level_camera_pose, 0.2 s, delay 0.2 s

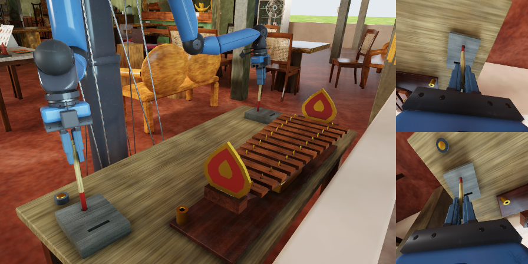R -283 318 585, 8 99 -12, 84 0 54, 11. L 308 321 1359, 12 99 -10, 64 0 77, 11. Base. Camera 503, 0 40 92, 100 -1 0
R429580396508599488584500554011 L577580590512599490564500577011 B500500500

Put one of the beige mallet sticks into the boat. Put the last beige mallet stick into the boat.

R433567396510599486585499553000 L579570583513599489568500574000
